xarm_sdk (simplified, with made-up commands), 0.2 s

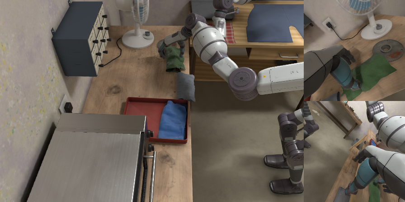R 586 -301 897, 21 -1 -98, 0 100 -1, 110, tips 21 -7 153, 30 123 155, 5 123 154. L 824 -254 876, -1 0 -100, -100 -1 1, 78, tips 21 -9 153, 30 -107 154, 5 -107 154. Base. Camera 791 1004 1855, 9 -67 -74, -100 -9 -4
right.set_servo_cartesian([586.1, -301.4, 896.6, -179.3, 12.0, 179.9])
right.set_gripper_position(786)
right.move_thumb(21.1, -7.1, 153.2)
right.move_index(30.3, 123.5, 154.7)
right.move_middle(5.5, 123.0, 154.3)
left.set_servo_cartesian([823.9, -254.4, 876.4, 179.7, 0.1, -89.4])
left.set_gripper_position(557)
left.move_thumb(20.8, -8.6, 153.3)
left.move_index(30.0, -107.0, 154.4)
left.move_middle(5.5, -106.9, 154.3)
base.move(0.0, 0.0, 0.0)

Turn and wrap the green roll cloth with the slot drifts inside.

right.set_servo_cartesian([586.2, -301.4, 896.5, -179.2, 12.0, 179.9])
right.set_gripper_position(782)
right.move_thumb(21.3, -6.3, 153.2)
right.move_middle(5.5, 122.4, 154.3)
left.set_servo_cartesian([824.6, -253.6, 864.2, 179.3, -0.1, -89.4])
left.set_gripper_position(559)
left.move_thumb(20.9, -9.0, 153.2)
base.move(0.2, -0.2, 0.0)
